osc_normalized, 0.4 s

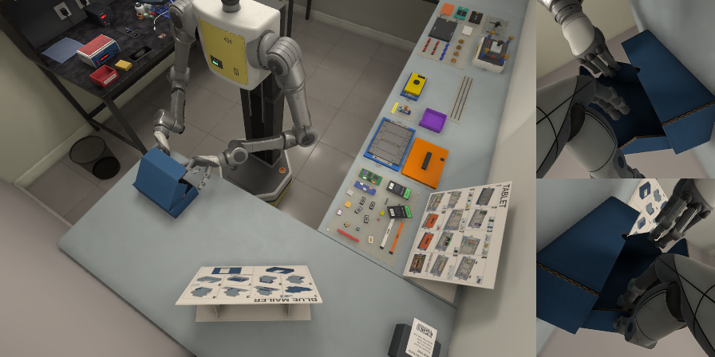R 586 -102 118, 99 -3 -12, 4 100 6, 0, tips 17 40 133, 24 53 133, 7 55 134, -12 46 60. L 544 108 122, 99 7 -16, -8 99 -8, 84, tips 10 -1 134, 26 -100 136, 7 -101 135, -11 -43 71. Base. Camera 786 677 1092, -40 -28 -87, -58 82 0

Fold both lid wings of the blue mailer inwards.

[0.001, 0.002, 0.000, 0.000, 0.000, 0.000, 1.00, 0.000, 0.000, 0.000, 0.000, 0.000, 0.000, 0.000, 0.000, 0.000, 0.000, 0.000, 0.000, 0.092, 0.341, 0.024, -0.255, 0.288, 0.190, -0.61, 0.000, 0.000, 0.000, 0.000, 0.000, 0.000, 0.000, 0.000, 0.000, 0.000, 0.000, 0.000, 0.000, 0.000, 0.000]
